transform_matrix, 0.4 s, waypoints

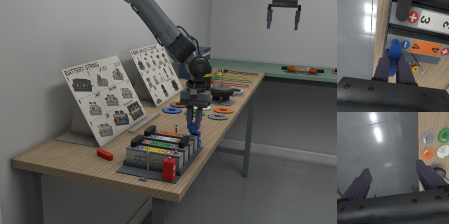R 320 19 423, 0 0 -100, 0 100 0, 94. L -87 247 98, -1 0 -100, 0 100 0, 19. Base. Camera -1301 -91 516, 90 32 -29, 34 -94 3
right matrix: -1.000 0.000 0.000 0.320 0.000 1.000 -0.001 0.019 0.000 -0.001 -1.000 0.423; gripper: 0.094
left matrix: -1.000 -0.002 -0.006 -0.087 -0.003 1.000 0.003 0.247 0.006 0.003 -1.000 0.098; gripper: 0.019
base: 0.000 0.000 0.000

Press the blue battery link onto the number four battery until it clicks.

right matrix: -1.000 -0.001 0.000 0.320 -0.001 1.000 -0.001 0.018 0.000 -0.001 -1.000 0.423
left matrix: -1.000 -0.002 -0.006 -0.087 -0.002 1.000 0.003 0.247 0.006 0.003 -1.000 0.090; gripper: 0.000
